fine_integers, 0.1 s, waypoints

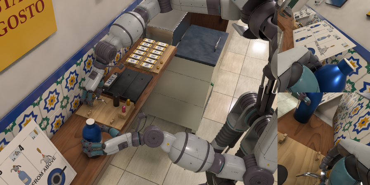R 730 -216 46, 6 -7 -100, 70 72 -1, 41, tips 22 27 153, 34 88 154, 9 88 154. L 744 77 110, 75 -63 -20, -64 -77 -1, 71, tips 22 -11 153, 30 -102 154, 6 -103 154. Base. Camera 700 829 1021, -14 -73 -67, -99 16 3
72955,-21569,4575,11486,28342,-637,4065,2161,2707,15294,3364,8791,15442,919,8833,15420,74352,7690,10963,20193,-7428,16560,7102,2199,-1114,15296,2974,-10190,15442,590,-10323,15429,0,0,0

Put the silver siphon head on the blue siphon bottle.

72947,-21572,5590,11396,28413,-501,2565,2283,4255,14949,3280,8020,15257,822,8028,15208,74287,7677,10936,20085,-7421,16519,5641,2386,-3783,14989,2950,-8518,15245,599,-9258,15238,-1,-11,3
